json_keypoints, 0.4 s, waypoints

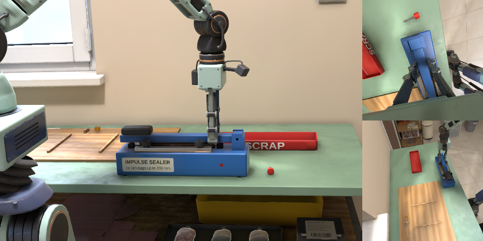R 384 -434 106, 0 1 -100, -100 2 0, 28. Base. Camera -1110 -613 504, 96 17 -23, 16 -99 -5
{"arm": {"points": [384.1, -435.7, 225.7, 408.2, -434.8, 105.8, 360.6, -433.7, 105.7]}, "base": [0.0, 0.0, 0.000]}

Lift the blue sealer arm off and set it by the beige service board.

{"arm": {"points": [384.7, -434.5, 275.5, 400.3, -433.4, 155.6, 370.0, -432.7, 155.5]}, "base": [0.0, -0.1, 0.000]}
